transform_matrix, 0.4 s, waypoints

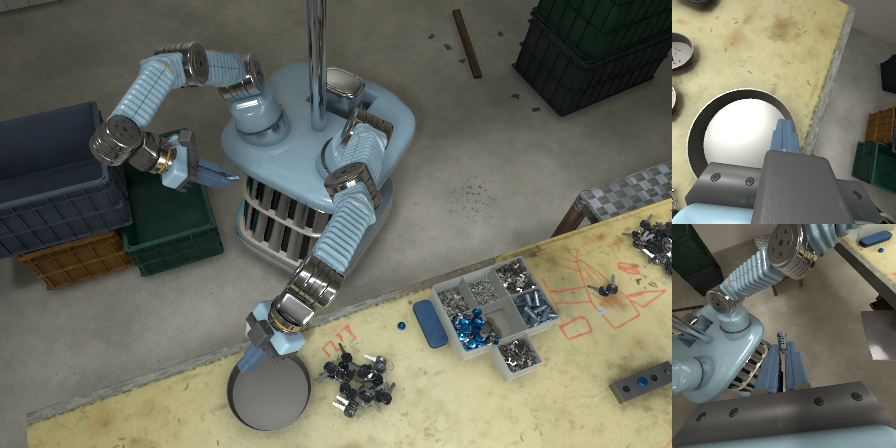R 471 85 105, -48 57 -67, 76 65 0, 11. L 747 338 49, 59 -28 -75, -42 -91 1, 0. Camera 942 622 1028, -46 -26 -85, -51 86 1
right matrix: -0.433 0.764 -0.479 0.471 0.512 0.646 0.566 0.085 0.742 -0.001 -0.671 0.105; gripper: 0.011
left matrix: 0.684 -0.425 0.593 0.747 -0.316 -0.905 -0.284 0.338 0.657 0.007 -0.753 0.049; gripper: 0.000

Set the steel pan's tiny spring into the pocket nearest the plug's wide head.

right matrix: -0.437 0.764 -0.475 0.471 0.511 0.646 0.568 0.085 0.740 0.006 -0.672 0.126; gripper: 0.008
left matrix: 0.684 -0.424 0.594 0.747 -0.316 -0.906 -0.284 0.338 0.658 0.007 -0.753 0.069
